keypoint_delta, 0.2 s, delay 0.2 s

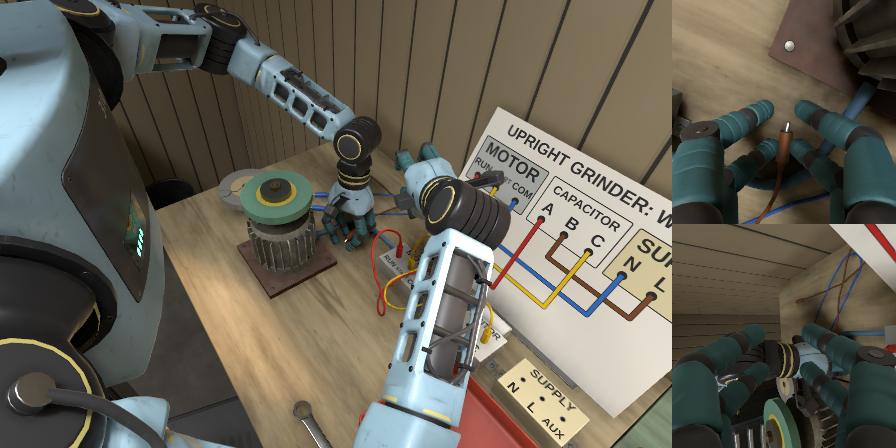R 117 423 514, -9 46 88, 24 87 -43, 27, tips 19 -22 131, 19 22 131, -19 22 131, -19 -21 131. L 13 636 579, -8 99 -13, -85 0 52, 15, tips 19 16 131, 19 -16 131, -19 -12 130, -19 12 131. Base. Camera 1453, -1 72 70, 100 2 0

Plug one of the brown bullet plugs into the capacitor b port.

R501500500496488506503513494t500489500i500510500m500501500r500499500 L500503500496499501504499496t500500500i500500500m499506498r500497500 B500500500
